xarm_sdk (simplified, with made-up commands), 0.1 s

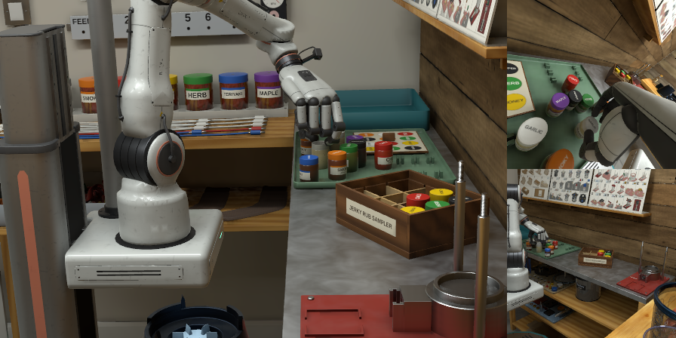R 415 242 57, 3 -5 -100, 59 -80 6, 19, tips 24 38 155, 24 94 157, 9 62 104, -14 57 92, -30 56 83. Base. Camera 410 -1591 509, -8 96 -26, 100 7 -4
arm.set_servo_cartesian([415.4, 241.9, 56.9, 176.4, 0.4, 36.4])
arm.set_gripper_position(120)
arm.move_thumb(24.1, 37.7, 154.7)
arm.move_index(24.5, 94.2, 156.5)
arm.move_middle(9.3, 62.2, 104.0)
arm.move_ring(-13.8, 57.1, 92.4)
arm.move_little(-30.2, 55.9, 83.5)
base.move(0.0, 0.0, 0.0)

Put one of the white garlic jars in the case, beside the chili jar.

arm.set_servo_cartesian([415.4, 242.0, 56.5, 176.4, 0.4, 36.4])
arm.set_gripper_position(26)
arm.move_thumb(23.7, 42.3, 153.9)
arm.move_index(24.8, 91.6, 156.4)
arm.move_middle(9.3, 62.2, 101.8)
arm.move_ring(-13.8, 58.1, 89.4)
arm.move_little(-30.0, 55.9, 81.3)
base.move(-0.1, 0.0, 0.0)
